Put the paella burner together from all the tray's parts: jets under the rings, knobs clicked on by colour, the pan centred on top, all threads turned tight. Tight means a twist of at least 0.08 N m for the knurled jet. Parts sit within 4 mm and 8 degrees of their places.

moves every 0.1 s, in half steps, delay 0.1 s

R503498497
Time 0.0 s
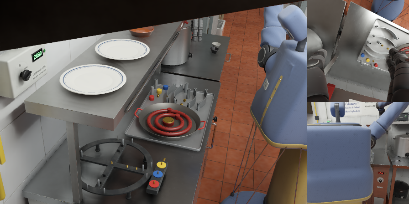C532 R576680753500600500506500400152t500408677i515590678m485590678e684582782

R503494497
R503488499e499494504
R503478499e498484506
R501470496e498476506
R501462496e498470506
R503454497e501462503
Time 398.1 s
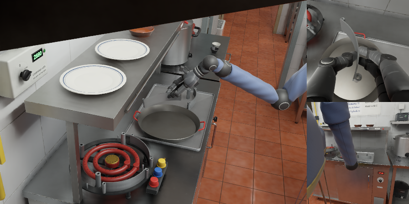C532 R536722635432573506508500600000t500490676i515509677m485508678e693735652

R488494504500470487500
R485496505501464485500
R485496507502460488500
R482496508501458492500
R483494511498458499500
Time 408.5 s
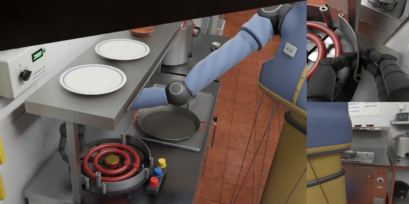C532 R427749529508569428402493482000t500489676i515509677m485508678e540689582

Rt500502499i500498499m500498499e484498539
Rt500499500i500501500m500501500
Rt500498500i500502500m500502500
Rt500497500i500503500m500503500
Rt500496500i500505500m500505500
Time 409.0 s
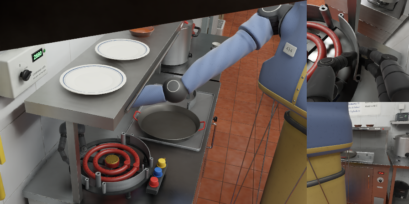C532 R427749529508569428402493482001t500487676i515511677m485510679e539689585

Rt500493500i500507501m500509500
Rt500495500m500507500
hold
hold
R506492500i500501500
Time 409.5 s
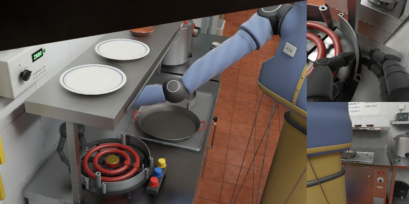C532 R427749529508569428402493482015t500480676i515518678m485518679e539689585

R506482500
R504470499499502502500
R505458498500506511500e508502484
R509454499499512519500
R515454499497518525500
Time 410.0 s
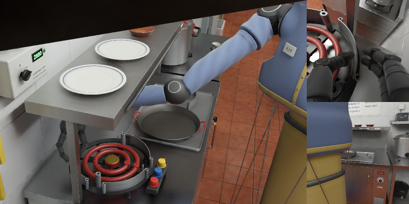C532 R427743529500569428402486487015t500480676i515518678m485518679e542689578

R523460500495526526500
R542472502494532523500
R555484507493534519500
R561490514502536511500
R560492518510536502500
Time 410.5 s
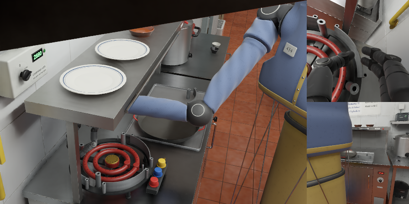C532 R436737531467565431406469515016t500480676i515518678m485519679e572709561

R563494521513538494500e612600537
R563496525510542489500e597596565
R565498532509544488500e591594584
R562498533506544489500
R564500534502546494500
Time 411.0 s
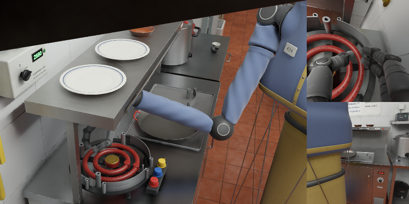C532 R450736538453574451414474543016t500480676i515518678m485519679e594728570

R562498535499546497500
R556496533495540502500
R547494530493536506500e532542663
R544496527493534508500e523528664
R544492527490530511500e515514657
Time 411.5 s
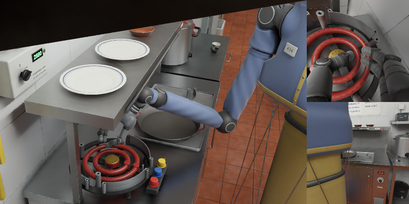C532 R464735548437572471438476575016t500480676i515518678m485519679e610747618

R543490528486530514500e508502652
R543488535477528515500e526502622
R542488541470526517500e558508579
R538486542465522513500e586518527
R533486538464516506500e607524469
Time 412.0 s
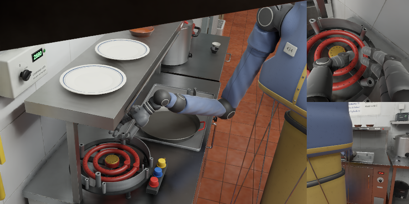C532 R474732558423558473460489591016t500480676i515518678m485519679e620749646

R520490527474510501500e584518452
R509496512489504500500e541508470
R501498503e509502493
Re503502499
hold
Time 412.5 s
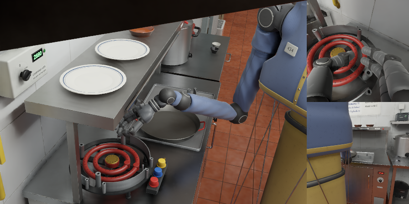C532 R476731561422555470464500593016t500480676i515518678m485519679e631751640

hold
R505496498
hold
R503498497
hold
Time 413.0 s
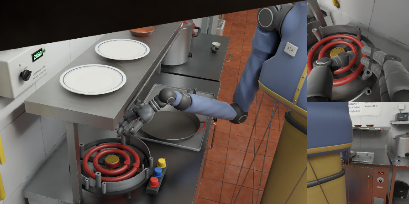C532 R476731561422555470464500593016t500480676i515518678m485519679e631751640

hold
hold
B501503499
B502510495
B503519490
B504529485
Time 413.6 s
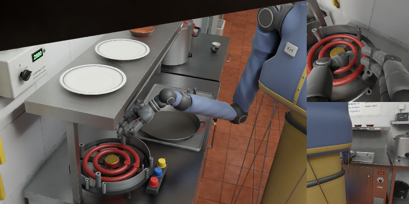C532 R477732561422555471465500594016t500480676i515518678m485519679e633751637

B506538480
B508546476
B509552473
B510559470
B511563468
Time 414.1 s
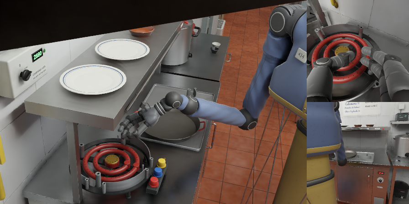C532 R483731556420555477473500596016t500480676i515518678m485519679e645751618

B512567465
B512569464
B512570464
B512569464
B512567465
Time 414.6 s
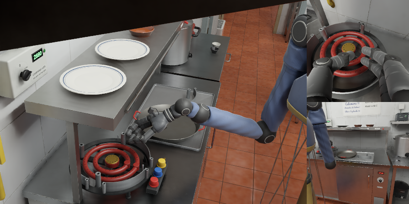C532 R492731549417555488485500599016t500480676i515518678m485519679e661751589

B512564467
B511561469
B510556471
B508548475
B506540480
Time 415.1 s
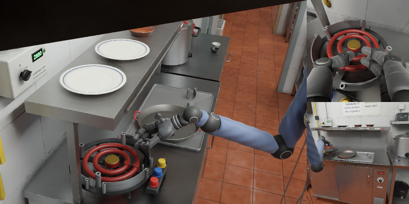C532 R499731541416555498497500600016t500480676i515518678m485519679e671751562

B505531484
B504523488
B502513493
hold
hold
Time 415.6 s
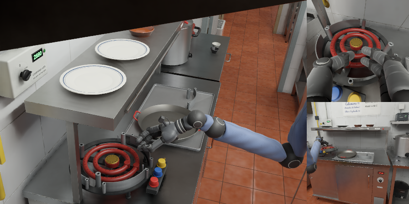C532 R501731538416555502502500600016t500480676i515518678m485519679e674751553

hold
hold
hold
R515498523501508496500
R531500556499516491500
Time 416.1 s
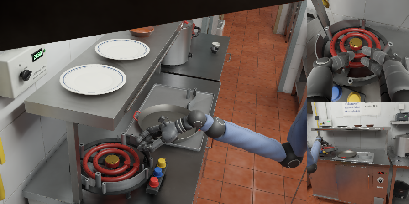C532 R502731539417555502502500600016t500480676i515518678m485519679e674751555

R543502580496520488500e516498521
R547504587491522488500e517500511
R549504594491526488500e518500509
R550506597491528488500e514500507
R553506600490530488500e515498518
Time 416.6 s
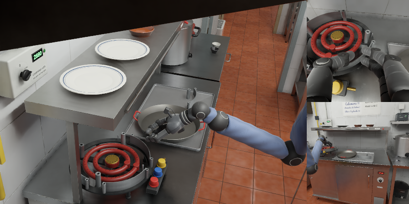C532 R511733559423563513519504598016t500480676i515518678m485519679e679751557

R553506605489530490500e514496526
R553504607491530490500e510496525
R554506607491532490500e506496524
R555506605489532490500e505496527
R553506605488532491500e505494540
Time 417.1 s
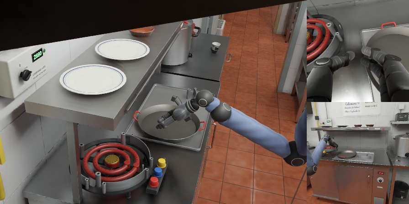C532 R527736590435572525547512587016t500480676i515518678m485519679e683751557

R554506609491532490500e504492553
R554506607490534492500e505490557
R555506605491534490500e508484582
R553506605493534491500e510478589
R553504607495536490500e516472602
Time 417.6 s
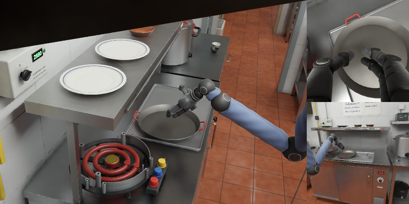C532 R539739616448579533569515571016t500480676i515518678m485519679e684750566

R553506605495536490500e518468607
R553506605497536490500e518464607
R552504602499536491500e517460600
R554506603500538489500
R552506602501538492500
